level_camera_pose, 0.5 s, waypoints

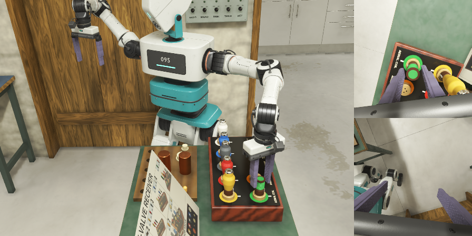R -443 578 1598, 0 100 0, -87 0 49, 128. L 245 781 918, 0 100 0, -92 0 -40, 43. Base. Camera 1724, -2 50 87, 100 5 0
R389645650500600500413500549128 L561695479500600500408500460043 B500500500

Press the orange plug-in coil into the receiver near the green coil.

L561681479500600500408500461043
